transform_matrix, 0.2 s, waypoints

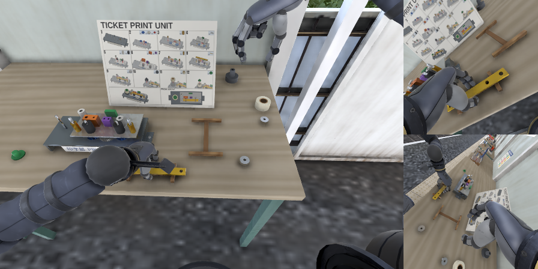R 517 -258 1143, 0 0 -100, 34 94 0, 45, tips 15 17 124, 23 76 125, 7 76 125, -10 41 66, -21 39 60. L 439 50 873, 0 0 -100, -96 28 0, 28, tips 15 -25 124, 24 -69 125, 6 -69 125, -10 -40 66, -21 -39 59. Base. Head -14 50. Camera 120 -29 1377, 63 -15 -77, -24 -97 -1
right matrix: -0.940 0.342 0.000 0.517 0.342 0.940 0.003 -0.258 0.001 0.003 -1.000 1.143; gripper: 0.045; thumb: 0.015 0.017 0.124; index: 0.023 0.076 0.125; middle: 0.007 0.076 0.125; ring: -0.010 0.041 0.066; little: -0.021 0.039 0.060
left matrix: -0.285 -0.959 0.001 0.439 -0.959 0.285 0.001 0.050 -0.001 -0.001 -1.000 0.873; gripper: 0.028; thumb: 0.015 -0.025 0.124; index: 0.024 -0.069 0.125; middle: 0.006 -0.069 0.125; ring: -0.010 -0.040 0.066; little: -0.021 -0.039 0.059
base: 0.000 0.000 0.000
head: -0.243 0.873

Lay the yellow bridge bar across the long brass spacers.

left matrix: -0.285 -0.959 0.002 0.439 -0.959 0.285 0.000 0.049 -0.001 -0.001 -1.000 0.871; gripper: 0.020; thumb: 0.015 -0.028 0.124; index: 0.024 -0.064 0.125; middle: 0.006 -0.064 0.125; ring: -0.010 -0.040 0.065; little: -0.021 -0.039 0.060
head: -0.240 0.873
